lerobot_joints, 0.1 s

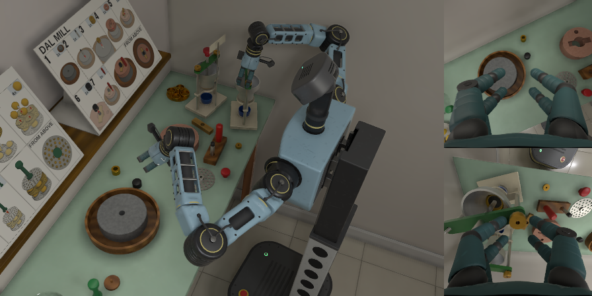R joints 134 71 -116 118 -74 90 119, 424 -282 262, 14 6 -99, -27 96 2, 34, tips 18 -25 131, 19 25 131, -19 25 131, -19 -25 131. L joints 112 81 -88 128 -94 81 -59, 466 282 299, 55 -7 -83, -27 -96 -10, 39, tips 18 27 131, 19 -28 131, -19 -27 131, -19 27 131. Torso joints 732. Base. Camera -149 1011 1386, 31 -61 -73, -87 -49 4
{"right_j1.pos": 134.0, "right_j2.pos": 71.4, "right_j3.pos": -115.9, "right_j4.pos": 118.1, "right_j5.pos": -74.2, "right_j6.pos": 89.9, "right_j7.pos": 118.9, "right_grip.pos": 31, "right_thumb_x.pos": 18.4, "right_thumb_y.pos": -25.2, "right_thumb_z.pos": 131.0, "right_index_x.pos": 18.6, "right_index_y.pos": 25.5, "right_index_z.pos": 131.2, "right_middle_x.pos": -18.6, "right_middle_y.pos": 25.2, "right_middle_z.pos": 131.0, "right_ring_x.pos": -18.6, "right_ring_y.pos": -25.1, "right_ring_z.pos": 131.1, "left_j1.pos": 112.3, "left_j2.pos": 81.1, "left_j3.pos": -87.9, "left_j4.pos": 128.2, "left_j5.pos": -94.2, "left_j6.pos": 80.7, "left_j7.pos": -59.3, "left_grip.pos": 35, "left_thumb_x.pos": 18.1, "left_thumb_y.pos": 27.3, "left_thumb_z.pos": 131.3, "left_index_x.pos": 18.6, "left_index_y.pos": -27.7, "left_index_z.pos": 130.7, "left_middle_x.pos": -18.6, "left_middle_y.pos": -27.1, "left_middle_z.pos": 130.8, "left_ring_x.pos": -18.6, "left_ring_y.pos": 27.3, "left_ring_z.pos": 130.6, "t1.pos": 731.7, "forward.pos": 0.0, "left.pos": 0.0, "turn_left.pos": 0.0}

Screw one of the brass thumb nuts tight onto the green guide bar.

{"right_j1.pos": 131.8, "right_j2.pos": 71.6, "right_j3.pos": -114.0, "right_j4.pos": 116.2, "right_j5.pos": -69.3, "right_j6.pos": 90.0, "right_j7.pos": 76.7, "right_grip.pos": 31, "right_thumb_x.pos": 18.4, "right_thumb_y.pos": -25.1, "right_thumb_z.pos": 131.0, "right_index_x.pos": 18.6, "right_index_y.pos": 25.3, "right_index_z.pos": 131.4, "right_middle_x.pos": -18.6, "right_middle_y.pos": 24.7, "right_middle_z.pos": 131.2, "right_ring_x.pos": -18.6, "right_ring_y.pos": -25.1, "right_ring_z.pos": 130.4, "left_j1.pos": 112.3, "left_j2.pos": 81.1, "left_j3.pos": -87.9, "left_j4.pos": 128.2, "left_j5.pos": -94.2, "left_j6.pos": 80.7, "left_j7.pos": -59.3, "left_grip.pos": 35, "left_thumb_x.pos": 18.1, "left_thumb_y.pos": 27.2, "left_thumb_z.pos": 131.3, "left_index_x.pos": 18.6, "left_index_y.pos": -27.9, "left_index_z.pos": 130.7, "left_middle_x.pos": -18.6, "left_middle_y.pos": -27.1, "left_middle_z.pos": 130.7, "left_ring_x.pos": -18.6, "left_ring_y.pos": 27.5, "left_ring_z.pos": 130.6, "t1.pos": 731.9, "forward.pos": 0.0, "left.pos": 0.0, "turn_left.pos": 0.0}
